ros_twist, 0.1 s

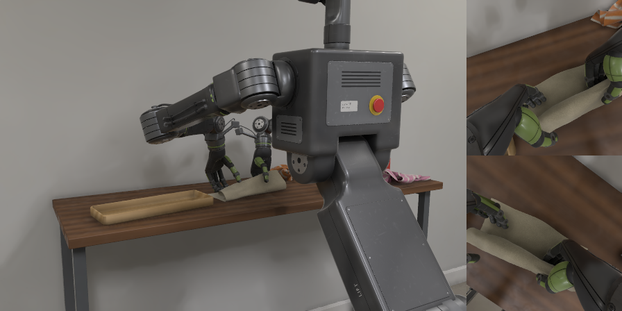R 478 -72 36, -81 14 -57, 58 9 -81, 9, tips 15 33 124, 21 58 125, 4 56 125, -12 63 122, -27 70 110. L 473 62 45, -48 -35 -81, -83 -13 55, 68, tips 15 -5 124, 21 -88 126, 4 -88 125, -12 -89 121, -27 -89 109. Base. Camera -835 729 376, 88 -45 -16, -46 -89 0

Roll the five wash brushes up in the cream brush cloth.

right_twist: {linear: {x: 0.000, y: 0.000, z: 0.000}, angular: {x: 0.00, y: 0.00, z: 0.00}}
right_gripper: {position: 0.005}
right_thumb: {thumb_x: 0.000, thumb_y: 0.000, thumb_z: 0.000}
right_index: {index_x: 0.000, index_y: 0.000, index_z: 0.000}
right_middle: {middle_x: 0.000, middle_y: 0.000, middle_z: 0.000}
right_ring: {ring_x: 0.000, ring_y: 0.000, ring_z: 0.000}
right_little: {little_x: 0.000, little_y: 0.000, little_z: 0.000}
left_twist: {linear: {x: -0.011, y: -0.004, z: 0.008}, angular: {x: 0.07, y: -0.38, z: 0.03}}
left_gripper: {position: 0.068}
left_thumb: {thumb_x: 0.000, thumb_y: 0.000, thumb_z: 0.000}
left_index: {index_x: 0.000, index_y: 0.000, index_z: 0.000}
left_middle: {middle_x: 0.000, middle_y: 0.000, middle_z: 0.000}
left_ring: {ring_x: 0.000, ring_y: 0.000, ring_z: 0.000}
left_little: {little_x: 0.000, little_y: 0.000, little_z: 0.000}
cmd_vel: {linear: {x: 0.000, y: 0.000}, angular: {z: 0.00}}
